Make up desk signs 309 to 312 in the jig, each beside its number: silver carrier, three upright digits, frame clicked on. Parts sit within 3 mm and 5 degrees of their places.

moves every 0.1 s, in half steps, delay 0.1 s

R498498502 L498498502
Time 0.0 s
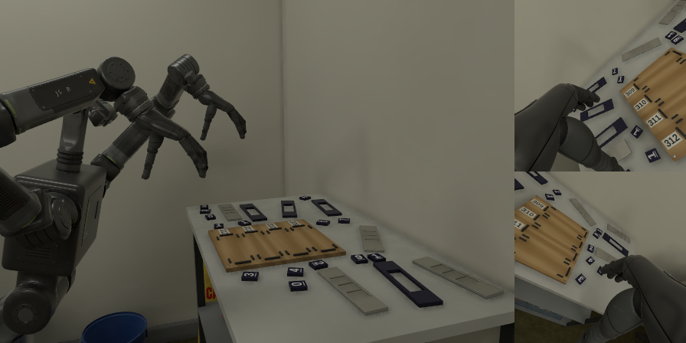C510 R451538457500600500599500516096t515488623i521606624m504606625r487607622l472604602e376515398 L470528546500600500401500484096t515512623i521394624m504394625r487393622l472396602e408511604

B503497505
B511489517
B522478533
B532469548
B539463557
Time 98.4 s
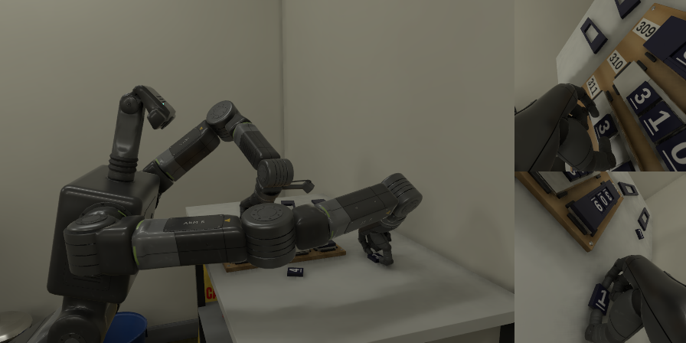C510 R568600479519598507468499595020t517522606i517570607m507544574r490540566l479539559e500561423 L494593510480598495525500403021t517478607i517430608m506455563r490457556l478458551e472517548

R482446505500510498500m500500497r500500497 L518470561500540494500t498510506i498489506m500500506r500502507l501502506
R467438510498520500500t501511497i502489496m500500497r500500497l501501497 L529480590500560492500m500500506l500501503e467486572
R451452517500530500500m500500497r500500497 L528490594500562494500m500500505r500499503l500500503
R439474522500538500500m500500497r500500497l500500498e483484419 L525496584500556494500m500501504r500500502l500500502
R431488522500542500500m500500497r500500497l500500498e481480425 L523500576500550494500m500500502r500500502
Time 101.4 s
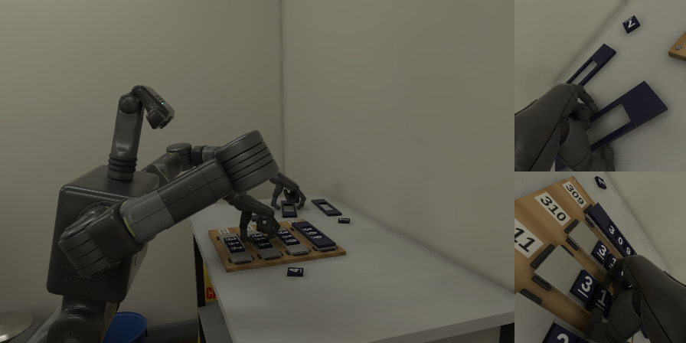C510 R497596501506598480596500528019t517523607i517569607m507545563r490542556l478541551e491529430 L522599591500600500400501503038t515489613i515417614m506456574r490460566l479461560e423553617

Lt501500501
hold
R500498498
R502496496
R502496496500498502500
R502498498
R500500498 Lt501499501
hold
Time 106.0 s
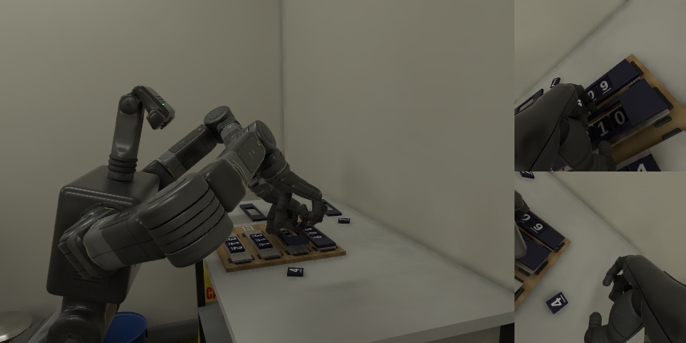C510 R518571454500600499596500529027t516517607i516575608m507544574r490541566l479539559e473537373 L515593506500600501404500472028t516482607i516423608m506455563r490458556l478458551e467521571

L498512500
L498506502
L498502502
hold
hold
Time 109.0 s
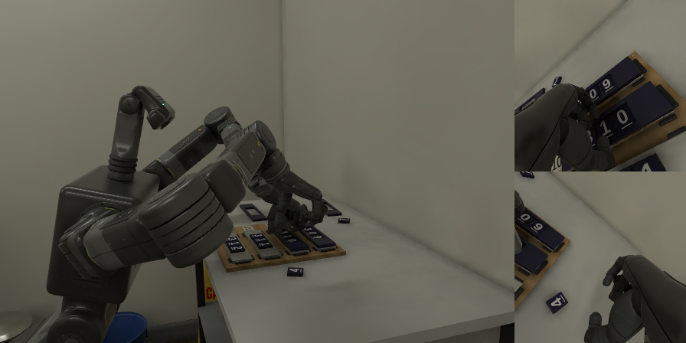C510 R518571454500600499596500529027t516517607i516575608m507544574r490541566l479539559e473537372 L515593507500600502404500472017t517476606i517432607m506457574r490460566l479461559e467521572

L496514500t500501500i499497501m500500501r500500501l500500501
L496520500t500502501i499496501
L496522502
L496526502i499497502e508508495
L496530502e508508497
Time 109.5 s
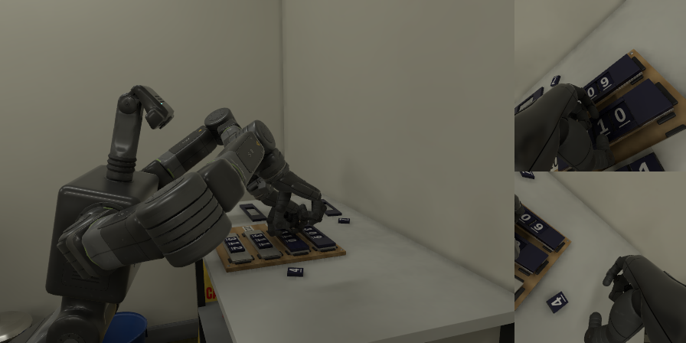C510 R518570454500600500596500529027t516517607i516575608m507544574r490541566l479539559e473537372 L514594507501600501404501472015t517474604i517432606m506457574r490460566l479461560e468522572

L498530502i499497503e508508495
Lt501502504i499497504
Lt501501503i500499503
Lt501499502i500501502m500500499r500500498l500500499
Lt501496501i500504500m500500497r500500497l501500497
L498526502r500500498l501500498
L498514502t500501503i499500503m500500499
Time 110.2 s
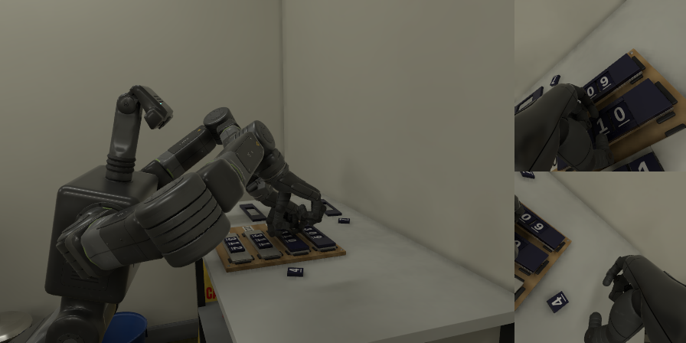C510 R518571454500600499596500529027t516517607i516575608m507544574r490541566l479539559e473537373 L514595507501600501404502471014t516473604i517432605m506457573r490460564l479461558e468522572

L496498502t499509508i498492507m500500502r500500501l500500501
L496486502t498515509i497486509m500500503r500500502l500500502
L496480504t498517508i498483508r500500502
L499482510t498515504i498485505
L507482520t499508502i500494501
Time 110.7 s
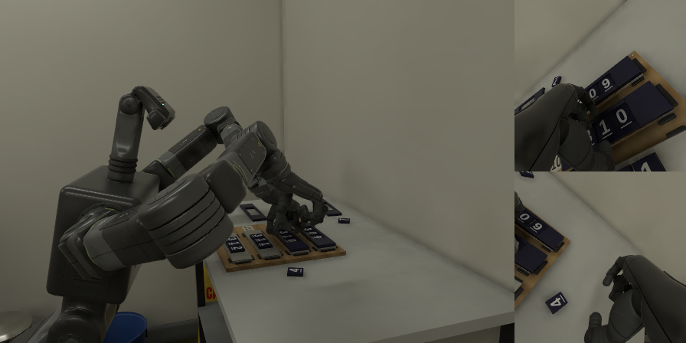C510 R519571454500600500596500529027t516517607i516575608m507544574r490541566l479539559e473537372 L514593507500600502404500472031t515485612i515421614m506457574r490460565l479461559e467521572

L519480545500502500500t500501500i500501500
L532480572t501498499e470512556
L546484603498504500500e459522574
L555490620498506498500e455532579
L560496630498506498500t500499500e457542576
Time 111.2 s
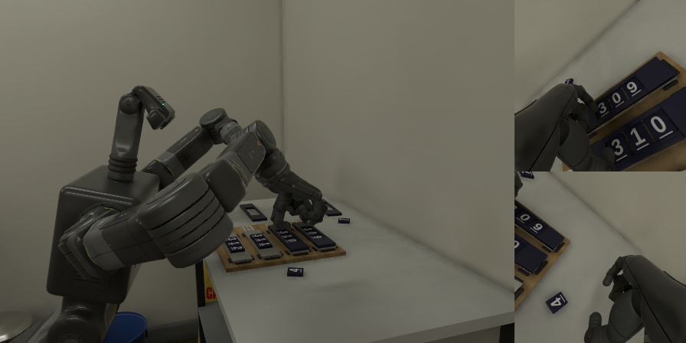C510 R518570454500600500596500529027t516517607i516575608m507544574r490541566l479539559e472537372 L521588521499600502404500473038t515490613i515417615m506457574r490460566l479461559e461523583

L560500630500506500500e464546564
L560498630e467542554
L560500628500504498500e471536542
L560498630500506498500e480536533
L560500630500506498500e489532523
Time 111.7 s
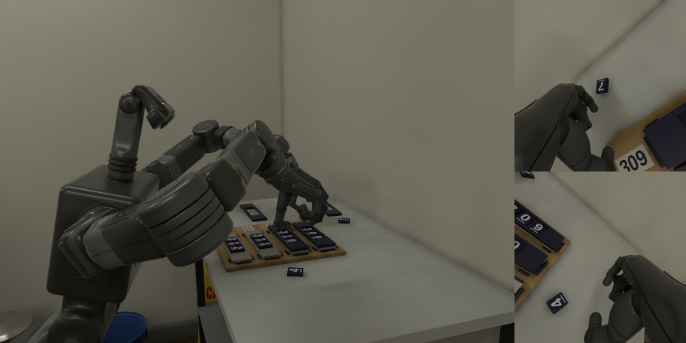C510 R518570454500600499596500529027t516517607i516575608m507544574r490541566l479539559e472537372 L537588553500600500402500478037t515489613i515417615m506457574r490460566l479461559e451533599

L560502628500506500500e497528514
L556504624500506498500
L549514607
L541520587500504498500
L527520554
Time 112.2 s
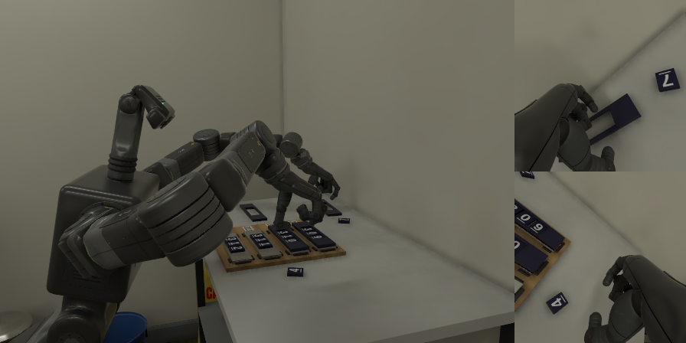C510 R518571454500600499596500529027t516517607i516575608m507544574r490541566l479539559e472537372 L552590585500600500402500483037t515489613i515417615m506457574r490460566l479461559e451541603

L512516529
L503508508
hold
hold
hold
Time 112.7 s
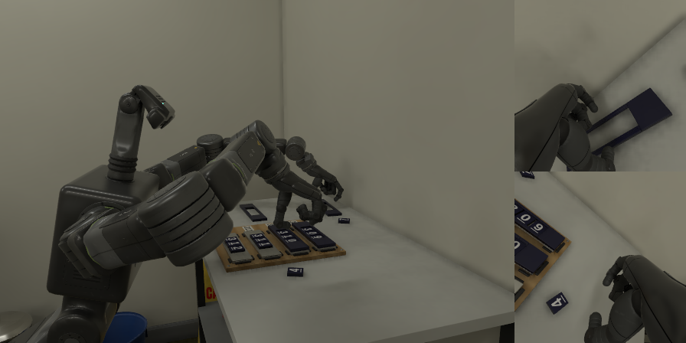C510 R518571454500600499596500529027t516517607i516575608m507544574r490541566l479539559e472537372 L556594593501600500401501484037t515489613i515417615m506457574r490460566l479461559e453545602

hold
hold
L498496496
hold
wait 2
L498514498
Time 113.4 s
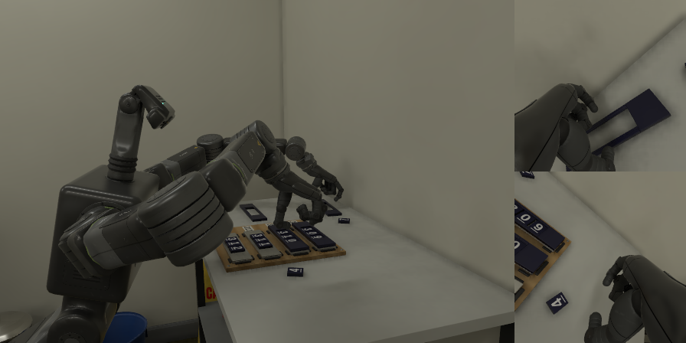C510 R518571454500600499596500529027t516517607i516575608m507544574r490541566l479539559e472537372 L556594593501600500401501484037t515489613i515417615m506457574r490460566l479461559e453545602

L498530498
L496534498
L498522498500500500500
L498510498
hold
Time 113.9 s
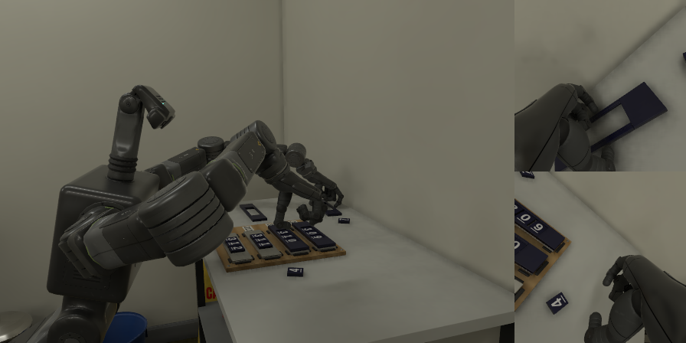C510 R518571454500600499596500529027t516517607i516575608m507544574r490541566l479539559e472537372 L556599592501600500401501484037t515489613i515417614m506457574r490460566l479461559e453547603

hold
L498504500
hold
Lt501495494i501505493
L498506500e504494496
L498504500t501496495i501504495e504494496
Lt500500499i500500501
